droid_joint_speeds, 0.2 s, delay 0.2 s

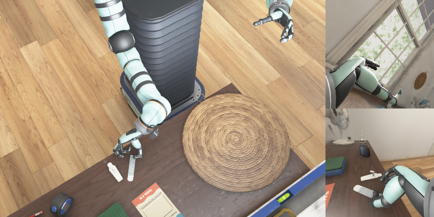R joints 27 6 13 67 -20 -97 169, 512 -445 25, 54 -37 -75, -60 -80 -4, 18, tips 14 18 91, 14 61 91, 5 36 62. L joints 31 50 -41 107 -109 -10 -106, 508 86 322, 12 -99 10, -97 -14 -21, 81, tips 13 10 103, 18 -89 104, 3 -89 105. Torso joints 324. Camera 918 -535 1092, -41 24 -88, 54 84 -3

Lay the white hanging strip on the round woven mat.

[0.06, 0.03, -0.01, -0.15, -0.02, 0.06, 0.05, 0.77, 0.000, 0.000, 0.000, 0.000, 0.000, 0.000, 0.000, 0.000, 0.000, 0.00, 0.00, 0.00, 0.00, 0.00, 0.00, 0.00, 0.00, 0.000, 0.000, 0.000, 0.000, 0.000, 0.000, 0.000, 0.000, 0.000, 0.000]
